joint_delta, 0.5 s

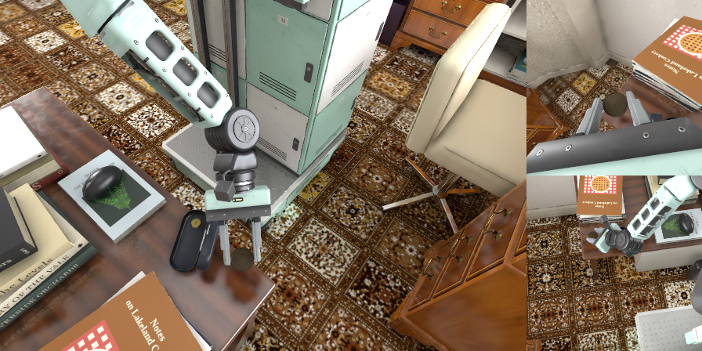R joints -32 78 41 95 32 -47 123, 577 447 144, 51 55 -67, 73 -68 0, 43. Torso joints 560. Camera 718 592 674, -46 -35 -81, -64 77 3

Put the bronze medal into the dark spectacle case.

R685402533639316700438494 T499
